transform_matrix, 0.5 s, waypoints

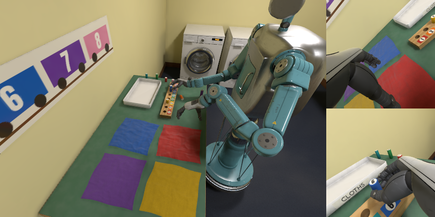R 572 -216 66, 77 44 -46, 50 -87 1, 17, tips 16 32 125, 21 64 125, 5 64 125. L 402 243 193, 0 0 -100, -100 0 0, 96, tips 15 12 123, 21 -106 124, 4 -106 125. Base. Camera 421 899 818, 15 -74 -66, -98 -20 1
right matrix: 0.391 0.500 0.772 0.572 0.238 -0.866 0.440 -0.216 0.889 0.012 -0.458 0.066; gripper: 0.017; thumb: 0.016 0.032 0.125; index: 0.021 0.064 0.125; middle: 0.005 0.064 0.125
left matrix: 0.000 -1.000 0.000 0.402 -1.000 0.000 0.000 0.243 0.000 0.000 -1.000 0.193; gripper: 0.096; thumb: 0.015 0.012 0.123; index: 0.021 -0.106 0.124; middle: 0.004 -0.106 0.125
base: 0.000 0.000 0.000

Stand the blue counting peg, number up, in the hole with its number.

right matrix: 0.389 0.501 0.773 0.572 0.233 -0.865 0.444 -0.216 0.891 0.007 -0.453 0.057; gripper: 0.003; thumb: 0.017 0.038 0.123; index: 0.021 0.059 0.124; middle: 0.005 0.061 0.124
left matrix: 0.000 -1.000 0.000 0.402 -1.000 0.000 0.001 0.243 -0.001 0.000 -1.000 0.193
